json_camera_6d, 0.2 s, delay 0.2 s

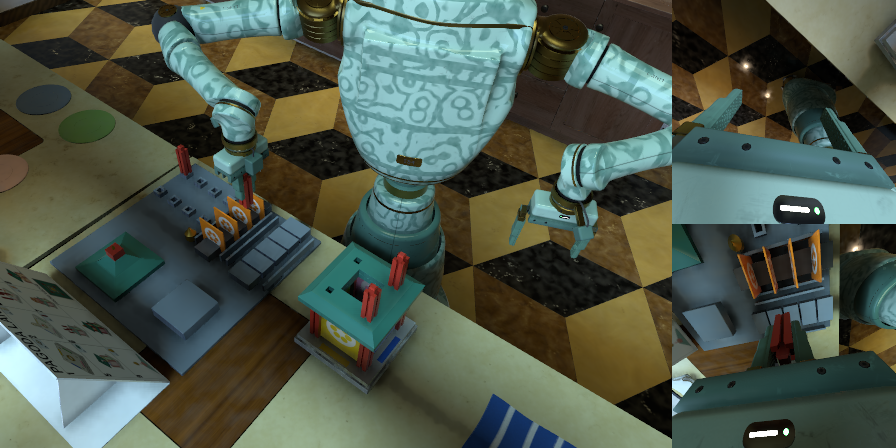R -195 -73 1141, -5 67 74, 61 -57 55, 22. L 414 41 1054, -5 66 75, -97 -20 12, 110. Base. Camera 1009, 5 -67 -74
{"right": {"position": [-0.195, -0.073, 1.141], "rotation": [-0.793, -0.478, 0.378, 0.607, -0.569, 0.555], "gripper": 0.022}, "left": {"position": [0.414, 0.041, 1.054], "rotation": [-0.229, 0.722, -0.653, -0.972, -0.204, 0.115], "gripper": 0.110}, "base": [0.000, 0.000, 0.000]}

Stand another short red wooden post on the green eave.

{"right": {"position": [-0.137, -0.033, 1.075], "rotation": [-0.793, -0.476, 0.380, 0.607, -0.569, 0.555], "gripper": 0.000}, "left": {"position": [0.414, 0.041, 1.054], "rotation": [-0.229, 0.722, -0.653, -0.972, -0.204, 0.114], "gripper": 0.110}, "base": [0.000, 0.000, 0.000]}
